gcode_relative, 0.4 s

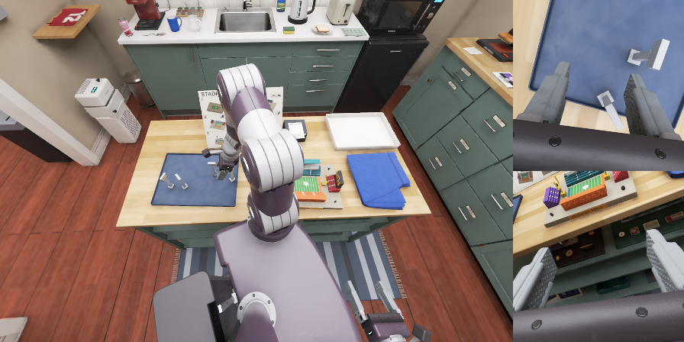R 250 -87 194, 29 87 -39, 90 -38 -19, 94. L -31 494 155, -39 11 -91, 28 96 0, 58. Base. Head 67 60. Camera -50 46 862, 20 47 -86, 92 -38 1

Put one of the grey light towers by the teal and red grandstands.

T2 G91 G1 X-90.3 Y33.5 Z1.7 A0.8 B2.5 C17.5 S63.9
